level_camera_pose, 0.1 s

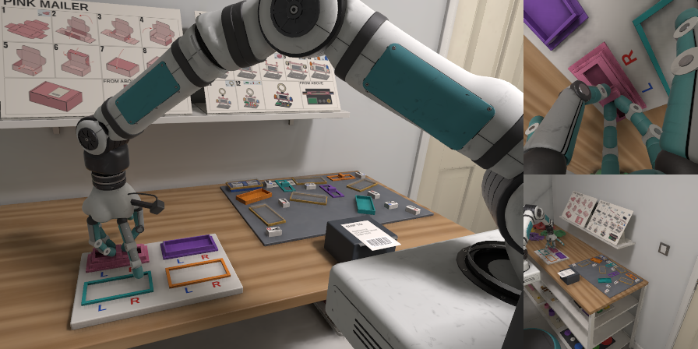R -286 403 633, -4 99 10, -92 0 -40, 12, tips 0 -14 147, 101 -33 138, 7 11 146, -9 11 146, -102 -33 138. Base. Camera 453, 1 34 94, 100 -4 0
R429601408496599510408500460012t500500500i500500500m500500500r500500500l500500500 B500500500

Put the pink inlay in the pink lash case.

R429601408498600506408500460000t500503498m499497498r500498499
